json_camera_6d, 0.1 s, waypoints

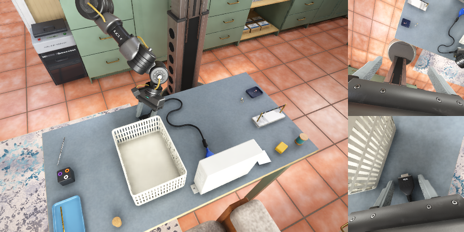R -125 9 886, -31 83 46, -80 -50 35, 58. L 304 -470 702, -3 61 80, -85 40 -33, 110. Camera 730, 3 -61 -80
{"right": {"position": [-0.125, 0.009, 0.886], "rotation": [-0.518, 0.258, -0.816, -0.795, -0.496, 0.348], "gripper": 0.058}, "left": {"position": [0.304, -0.470, 0.702], "rotation": [0.519, 0.689, -0.506, -0.854, 0.399, -0.333], "gripper": 0.110}}

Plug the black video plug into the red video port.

{"right": {"position": [-0.124, 0.009, 0.887], "rotation": [-0.518, 0.261, -0.814, -0.796, -0.495, 0.348], "gripper": 0.058}, "left": {"position": [0.304, -0.470, 0.702], "rotation": [0.519, 0.689, -0.506, -0.854, 0.399, -0.333], "gripper": 0.110}}
